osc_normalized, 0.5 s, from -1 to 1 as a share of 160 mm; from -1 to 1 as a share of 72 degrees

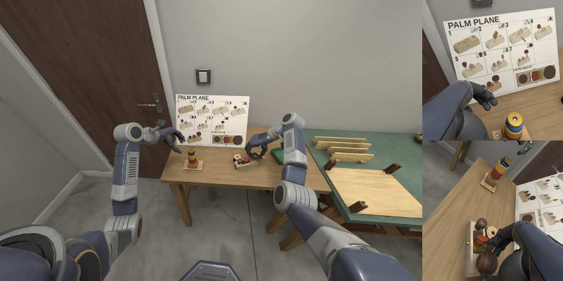R 616 -165 76, 0 -5 -100, 14 99 -5, 33, tips 14 20 125, 24 69 126, 6 69 125, -11 43 56, -22 41 51. L 560 199 160, 4 -53 -85, -100 -8 0, 54, tips 15 -12 125, 24 -81 126, 6 -81 125, -10 -40 66, -21 -39 59. Base. Head 6 43. Camera 117 9 624, 72 8 -69, 11 -99 0

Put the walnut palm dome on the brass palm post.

[0.000, 0.000, 0.000, 0.000, 0.000, 0.000, 0.04, -0.002, -0.056, 0.002, 0.001, 0.072, 0.002, 0.000, 0.059, 0.003, 0.001, -0.002, 0.019, -0.003, 0.000, 0.019, 0.000, 0.000, 0.000, 0.000, 0.000, 0.000, -0.14, 0.000, 0.000, 0.000, 0.000, 0.000, 0.000, 0.000, 0.000, 0.000, 0.000, 0.000, 0.000, 0.000, 0.000, 0.000, 0.000, 0.000, 0.000, 0.000, 0.000]
